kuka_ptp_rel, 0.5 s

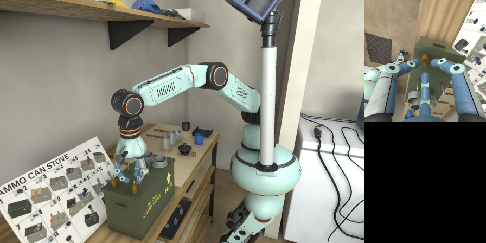R joints -61 49 52 -6 77 78, 321 568 234, 0 -1 -100, 96 -27 1, 27, tips 0 -22 147, 19 11 147, -19 11 146. Torso joints 303. Base. Camera -66 1107 659, 35 -87 -34, -93 -37 0

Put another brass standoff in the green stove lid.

PTP_REL {A1 0.04, A2 -1.99, A3 2.15, A4 0.00, A5 -0.20, A6 -0.03}
GRIP(32.1)
SET_thumb({thumb_x 0.0, thumb_y -3.0, thumb_z -0.1})
SET_index({index_x 3.1, index_y 1.1, index_z 0.0})
SET_middle({middle_x -2.7, middle_y 2.3, middle_z -0.1})
